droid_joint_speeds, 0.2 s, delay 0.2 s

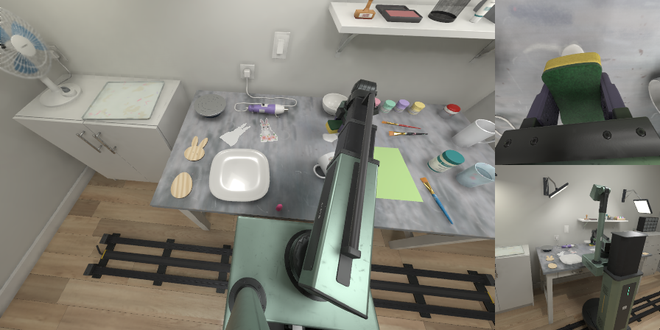R joints 19 117 108 0 -90 61, 640 -207 91, 0 0 -100, -99 -16 0, 53. Torso joints 564. Base. Head 6 59. Camera 23 177 670, 52 5 -85, 10 -100 0

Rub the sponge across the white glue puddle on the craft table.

[0.00, 0.000, 0.000, 0.00, 0.00, 0.00, 0.46, -0.100, 0.000, 0.000, 0.00, 0.00, 0.00]
